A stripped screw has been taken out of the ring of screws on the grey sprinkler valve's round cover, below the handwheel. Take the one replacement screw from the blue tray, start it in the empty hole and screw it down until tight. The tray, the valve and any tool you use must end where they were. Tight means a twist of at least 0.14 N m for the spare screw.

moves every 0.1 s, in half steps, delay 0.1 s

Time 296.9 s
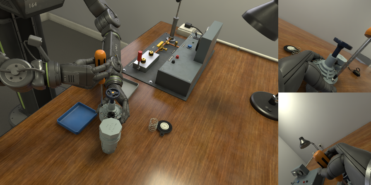C542 R486579365552511585586495449021t512523604i519556605m505556605r492534552l482533548e373557345 L493624357463531413408500539071t511501604i518413605m503421606r489423603l477423590e474601477

R500500502496420504500r500500502
R498500504498438504500l500500501
Lt500480501
hold
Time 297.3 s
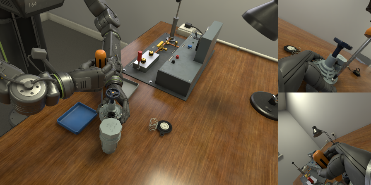C542 R485580365514513598599495486023t512521605i520557605m505557605r492534555l483533549e389553346 L493624357463531413408500539071t511501604i518414605m503421606r489423603l477423590e474601477

Rt500503500
Rt500506500i500496501m500496501
hold
Rt501500500i500495500m500501500 Lt501480501
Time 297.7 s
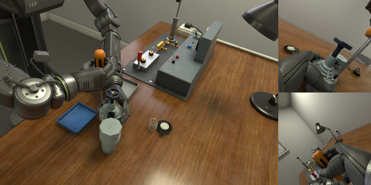C542 R485580365508513599600496493022t512523605i520556605m505557605r492534555l482533550e392553347 L493624357463531413408500539071t511501604i518414605m503421606r489423603l477423590e474601477

Rt500501499m500499499
Rt501510497i499495498m500495498
Rt502520494i498492498m500490497r500500498l500500498
Rt503526490i498489496m500488495
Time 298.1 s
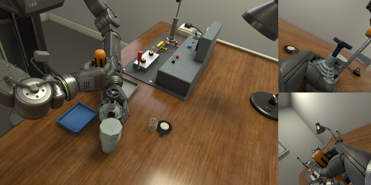C542 R485580365508513599600496493017t513524604i521553605m505554605r492534555l482533550e392553347 L493624357463531413408500539071t512501604i518414605m503422606r489423603l477423590e474601477

Rt502522491i498488496r500500498l501500498
Rt502521492r500500498l501501498
Rt502520492m499489495r500500498e500516500
R500498504500498500500r500500498l500500498e496530502
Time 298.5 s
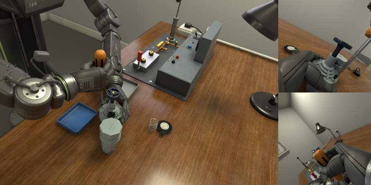C542 R485580365508513599600496493012t513529603i520552605m506553605r492534553l483533547e392553347 L493624357463531413408500540071t512501604i518413605m503422607r489423603l477423590e474601477

Re492536501
R500502502r500500498l500500498
R500506502500502500500
R498506502500516500500
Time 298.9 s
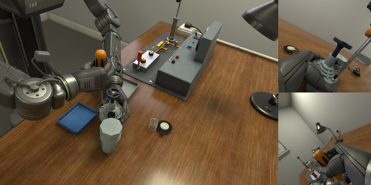C542 R485580365507513599600495493011t513529603i520552605m505553605r492535551l482533545e391558347 L493624357463531413408500540071t512501604i518414605m503422607r489423603l477423590e474601477

R498504502500534500500t501520492r500500498l500501499
R498502502500550500500
R498502502502558498500
R500502504502560498500t501519493r499501498l500501499 Lt503480501m499514498
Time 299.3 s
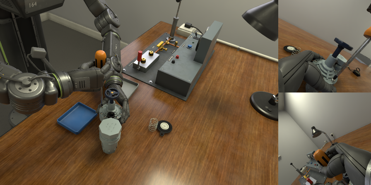C542 R485580365525513596597495476011t513529603i520552605m505553605r492535549l482534544e384558346 L493624357463531413408501540071t511501604i518414605m503421607r489423603l477423590e474601477

R500500504502560498500
R500502504502558500500
R500502504502556500500
R500502506502550502500
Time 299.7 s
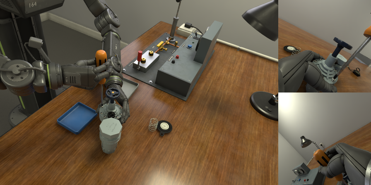C542 R487580365555510583584494446012t513529603i520552605m505552605r491535547l482535543e372561346 L493624357463531413408501540071t512501604i518414605m503422606r489423603l477423590e474601477

R499504508502544502500
R497504508502538502500
R496504504502538502500e483644551
R494504498502546500500
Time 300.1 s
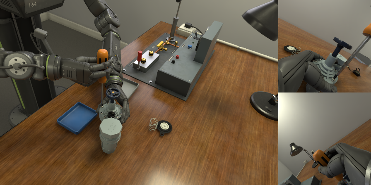C542 R488580366573511568569495427012t513528604i520552605m505552605r491536547l482535543e366575349 L493624357463531413408501540071t513501604i518414605m503422606r489423603l477423590e474601477

R496504496504556498500
R496504494504562498500t500520492i498489496r500501499e530656598
R496504494504564498500
R498502496504564498500
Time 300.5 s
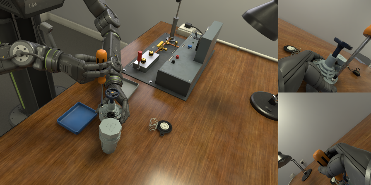C542 R488580364589511545546495411011t513529603i520552605m505552605r491536547l482535543e367599361 L493624357463531413408501540071t512501604i518414605m503422606r489423603l477423590e474601477

R498502500504564498500
R500502502504564498500e577586609
R500502504504562498500
R502502504504562498500
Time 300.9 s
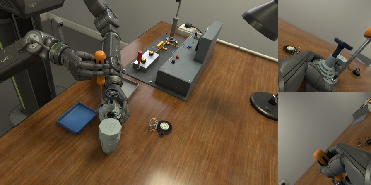C542 R488580362599509512513497401011t513529603i520552605m505553605r491536547l482535543e377616377 L493624357463531413408501540071t511501604i518414605m503422606r489423603l477423590e474601477

R502502504504562498500t499518493m500488494
R502502504502562500500e586530592
R504502506502556500500e576514565
R504500506502540500500
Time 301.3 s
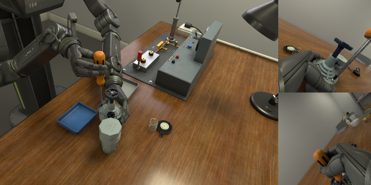C542 R487580361597509479479498402011t513529603i520552605m506552605r491536547l482535543e390624393 L493624357463531412408501540071t511501604i518414605m503422606r489423603l477423590e474601477

hold
hold
hold
hold
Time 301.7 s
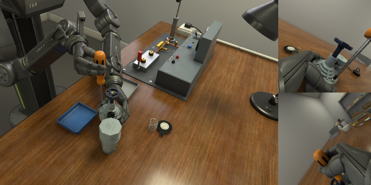C542 R488580361594509466466499406011t513529603i520552605m506552605r491536547l482535543e396624398 L493624357463531413408501540071t512501604i518414605m503422606r489423603l477423590e474601477

R502500504498500500500
R502498504
R502496504t499514495i499492498m499491496
Rt500505499i500497500m499497499
R502496506t500499500i500501500m500501500
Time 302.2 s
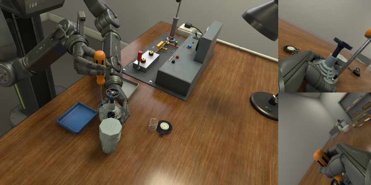C542 R487580361593509465465499406012t513528603i520552605m506552605r491536547l482535543e397624398 L493624357463531413408501540071t512501604i518414605m503422606r489423603l477423590e474601477

Rt500499500i500501500m500501500
Rt500499500i500501500m501502500
Rt500499500i500502500m500502500
hold
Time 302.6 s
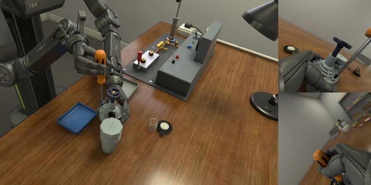C542 R488580361594509466466499406016t513526604i520554605m506555605r491536547l482535543e397624398 L493624357463531413408501539071t513501604i518414605m502422606r489423603l477423590e474601477

Rt500499500
R500498502500496500500
R500500500500474500500t500498500i500501500m500501500r500500501l500499503e464494466
R498500500498450500500t500497501r500498505
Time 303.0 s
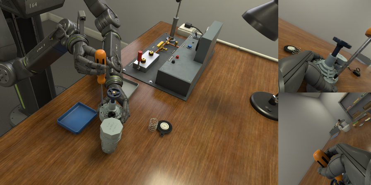C542 R488580361594509467467499406018t513525604i520555605m506556605r491536547l482535543e397624398 L493624357463531413408500539071t514501605i518414605m502422606r489423603l477423590e474601477

R496500498498430500500r500499504 Lt498480501
R496498500498420500500e389452381
R496498502496416502500m499500500r500500502l500500501
R496496504496416502500l500500501
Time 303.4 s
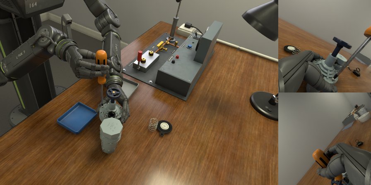C542 R488580362600509503503498400022t513522605i520556605m506557605r491535551l481534546e384621386 L493624357463531413408500539071t513501604i517414605m502422606r489423603l477423590e474601477

R496498504498416502500t500499500i500501500l500500501
R496496504498418500500r500500502l500500501e419344364
R494496500500432500500l501500501
R494496496500450500500l501500501
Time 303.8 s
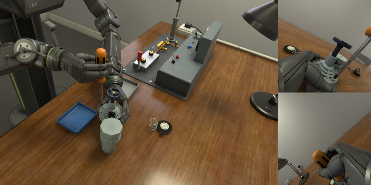C542 R488580365588510547547495412023t513521605i520557605m505557605r491535553l481534547e369604365 L493624357463531413408500539071t513501604i517414605m502422606r489423603l477423590e474601477

R494496496500464502500r500500501l500500501 Lt497480501m501513498
R496498498500468502500l500500501
R500498502498470502500l500500501
R498498498498472500500r500499501
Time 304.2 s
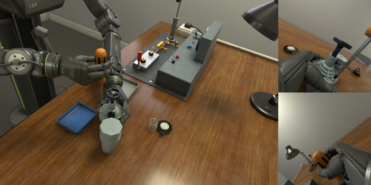C542 R487580365575510565566496425023t513521605i520557605m505557605r491535554l481534548e365584352 L493624357463531413408500539071t512501604i518414605m503422606r489423603l477423590e474601477

R496498494498474500500
R493498490498472500500
R492500493498470502500r500500501
R494502500498468502500
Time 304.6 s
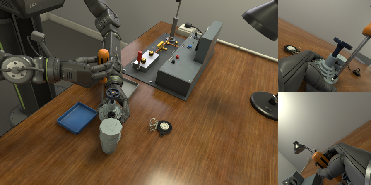C542 R487579365564510576577495436024t513521605i520557605m505557605r491534555l482534549e368566347 L493624357463531413408500539071t512501604i518414605m503422606r489423603l477423590e474601477

R498502502498464504500
R500502504498450502500
R500500502496436502500
R500500502496424504500
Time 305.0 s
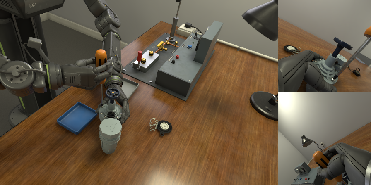C542 R486580365546510588589494455024t513521605i520557605m505557605r491534556l482534549e373558345 L493624357463531413408500539071t511501604i518414605m503422606r489423603l477423590e474601477

R498500502496424504500
R498500504496444504500 Lt500480501
hold
hold
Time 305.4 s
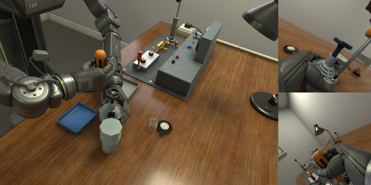C542 R485580365510513599599496490024t513521605i520557605m505557605r491534556l482534549e389555346 L493624357463531413408500539071t512501604i518414605m503422606r489423603l477423590e474601478

Rt500504500i499497500m500497500l501499501
Rt500506500i499495500m500495500
hold
Rt500500499i500497500m500501500
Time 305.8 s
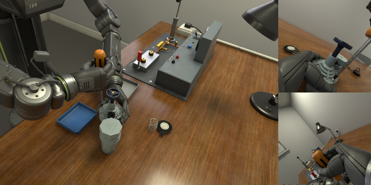C542 R485580365507514599600496493020t513523605i520555606m505555606r491534556l482533550e391555347 L493624357463531413408500539071t512501604i518414605m503422606r489423603l477423590e474601478

Rt500510497i500496499m500496498r500500499
Rt501519494i499492497m500491496r500500497l500500498
Rt502525491i498489496m499488495
R500502502t502521492l501500498
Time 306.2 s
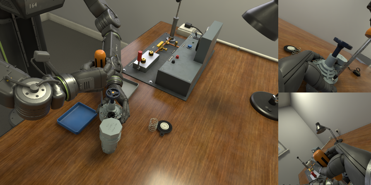C542 R485580365507514599600495493013t513528604i520552605m505553605r491534554l482533549e391555347 L493624357463531413408500539071t512501604i518414605m503422606r489423603l477423590e474601478

R500504504502504500500i499489496m499489495r500500498l501500498 Lt501480501
R500504504502520500500i499489496r500500498
R500504504502538500500l500500498
R498502502502552500500r500500498l500500498
